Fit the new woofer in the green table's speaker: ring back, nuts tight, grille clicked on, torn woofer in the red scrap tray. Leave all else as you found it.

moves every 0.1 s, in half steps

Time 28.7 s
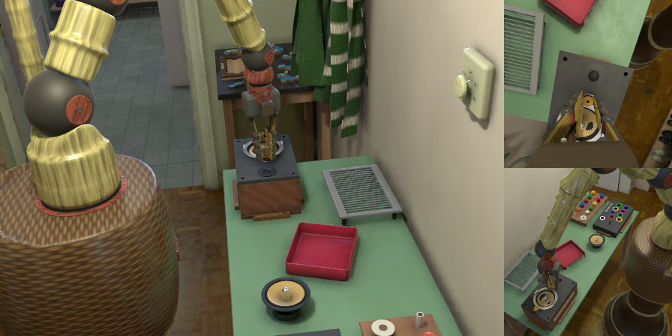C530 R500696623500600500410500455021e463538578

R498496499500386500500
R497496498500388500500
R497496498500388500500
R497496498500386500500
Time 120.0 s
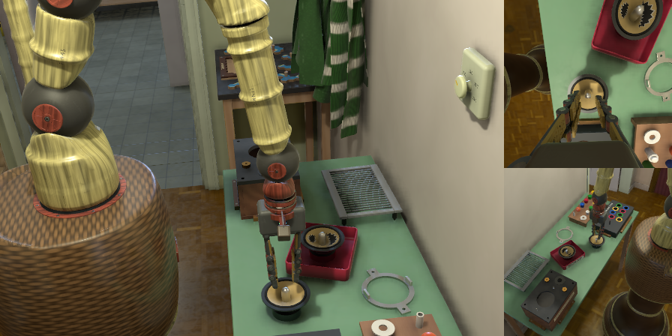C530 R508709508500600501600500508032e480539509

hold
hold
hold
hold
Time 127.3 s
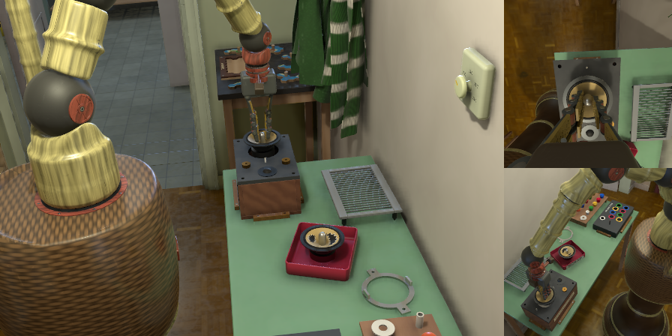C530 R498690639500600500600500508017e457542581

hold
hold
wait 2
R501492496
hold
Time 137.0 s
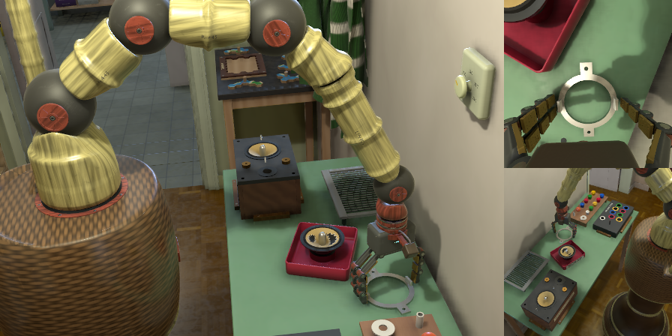C530 R566733520500600500594500534123e507576517

hold
hold
hold
hold
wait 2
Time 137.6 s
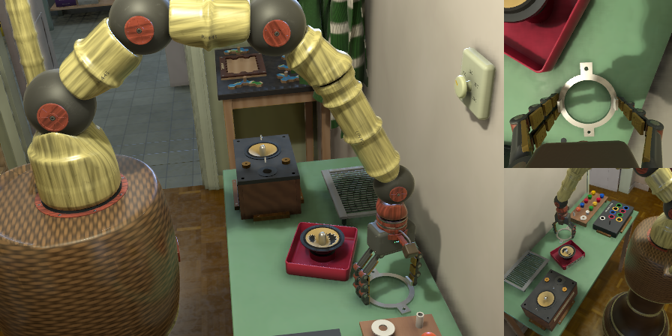C530 R566733520500600500594500534115e507576517

R498486499
R497472501
R500446500
R497428505
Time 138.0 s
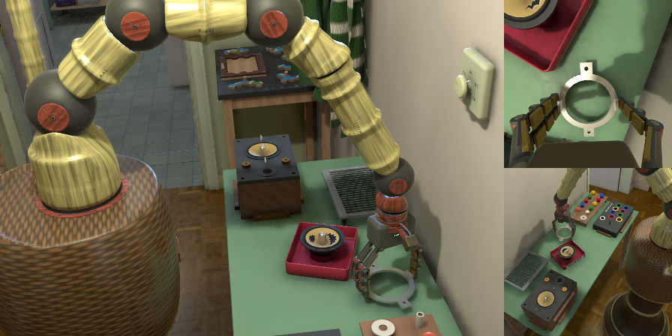C530 R566727520500600500594500534115e506572517

R488412521
R473408544500502500500
R460416570500504500500
R452430586501506503500
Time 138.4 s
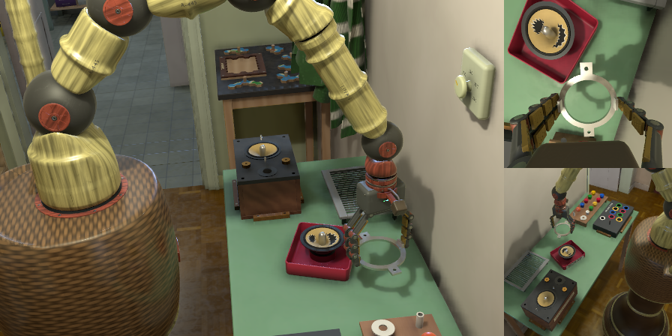C530 R560710529501600500595499532115e499557521

R448440595501506503500
R448444595502506501500
R448446595502506501500
R447446594502506501500
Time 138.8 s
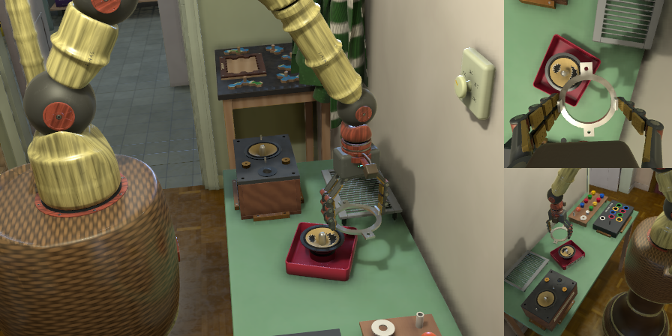C530 R550699548501600500596499527115e490546532

R444450598502506501500
R443456599502506501500
R442464601501506503500
R444470602501506503500
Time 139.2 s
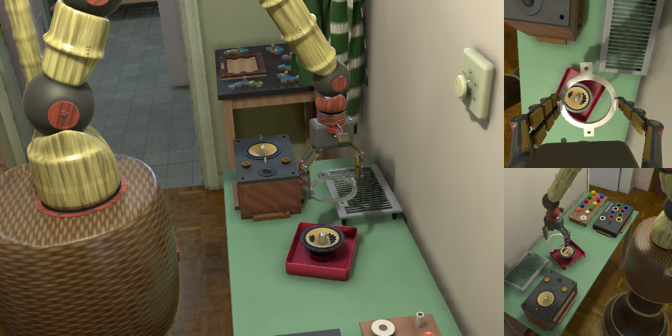C530 R538691568500600499597500523115e481538542

R444478602502506501500
R443484604502506501500
R441488602502506501500
R440492604502506501500
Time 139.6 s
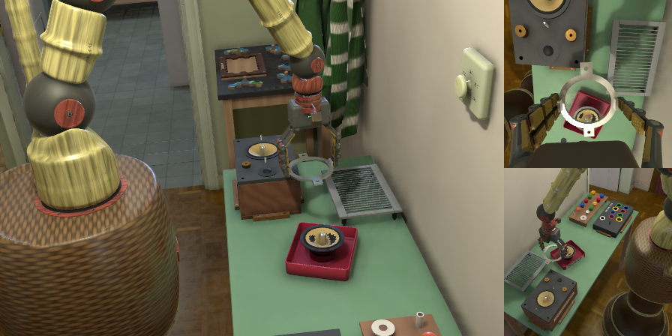C530 R527689589500600499598500519115e473536553

R442496605503506499500
R442498605502506501500
R443498604502506501500
R443496604502506501500
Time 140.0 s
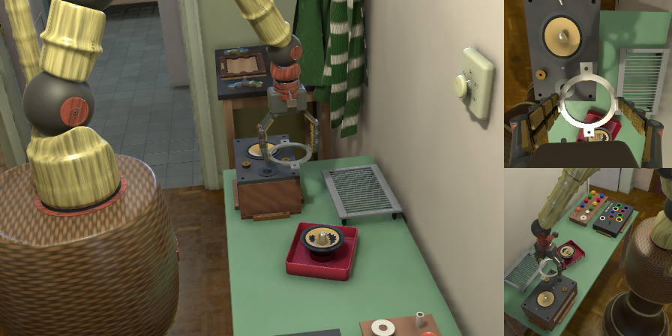C530 R515689610500600499599500514115e467537564

R442496605503506499500
R442496605503506499500
R443498599502504501500
R449502591502504501500
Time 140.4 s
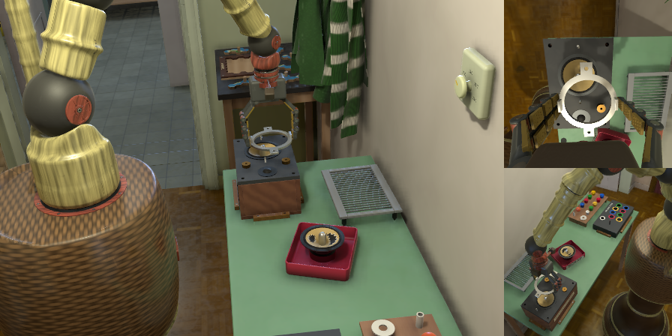C530 R503689630500600499599500510115e460540575

R459514571502504501500
R472528549
R486534522
R494530506
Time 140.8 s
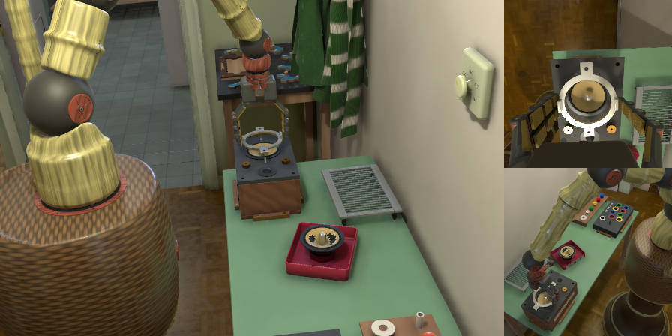C530 R498695640500600499600500509115e458546583

R498516499
hold
hold
hold
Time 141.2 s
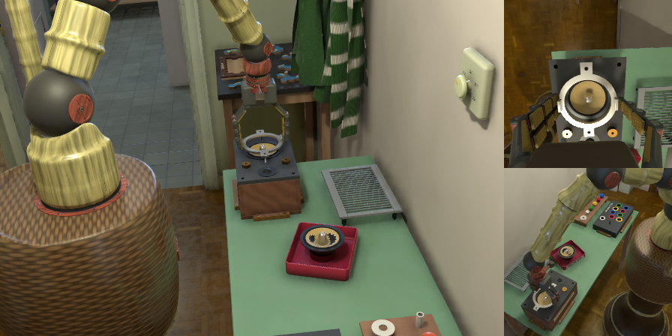C530 R498697640500600500600500509115e458547583

hold
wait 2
R501496496
hold
R499494494
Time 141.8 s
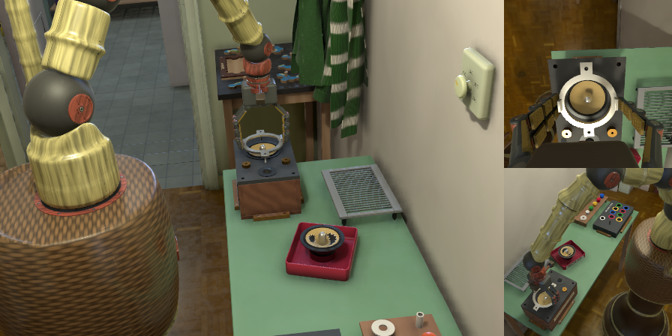C530 R499697639500600500600500509115e459547583

hold
hold
hold
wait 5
R498496499
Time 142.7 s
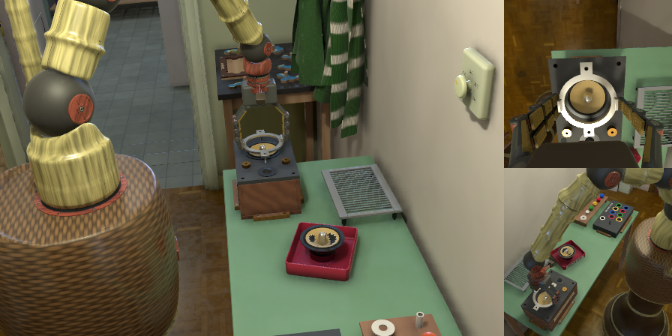C530 R498697639500600500600500509115e459547583

R500498500500502500500
R500500500
R500502500
R498504499
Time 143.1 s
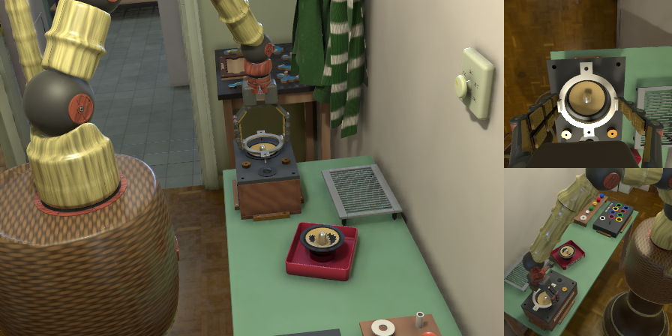C530 R499698640500600500600500508115e459548584

R497506498
R498508496
R498508496
R499508497
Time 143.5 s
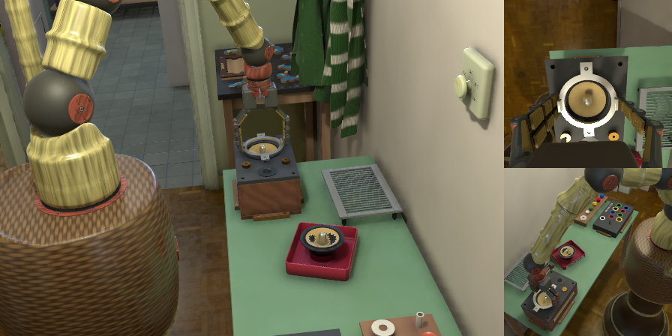C530 R499700640500600500600500508115e459549584

R498508499
R498508499
R498508499501500498500
R499506497
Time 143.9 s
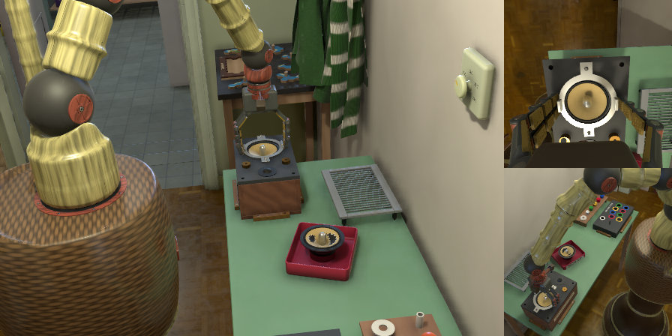C530 R499702640500600500600500508115e460551585

R498496496
hold
hold
hold
hold
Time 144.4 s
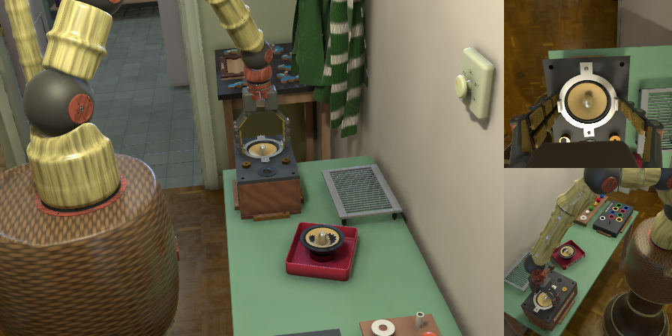C530 R499702640500600500600500508115e460551585

hold
R499496497500500500517
hold
hold
hold
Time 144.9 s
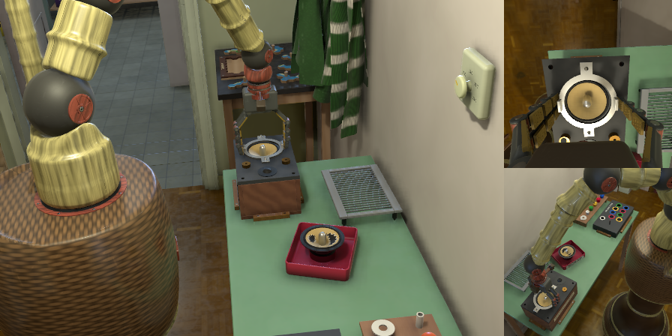C530 R499702640500600500600500508116e460551585

hold
hold
hold
hold
